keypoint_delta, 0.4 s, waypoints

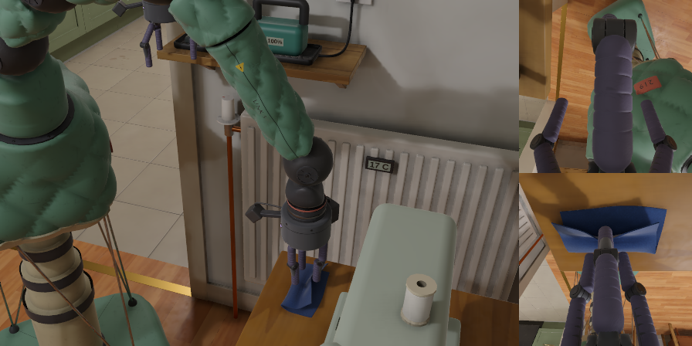R 78 696 753, 3 100 7, 15 7 -99, 30. L -204 471 1196, 0 100 0, 43 0 -90, 102. Camera 1485, 0 54 84, 100 0 0

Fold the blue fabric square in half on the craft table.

R503499499504500507508499486 L500500500500500500500500500
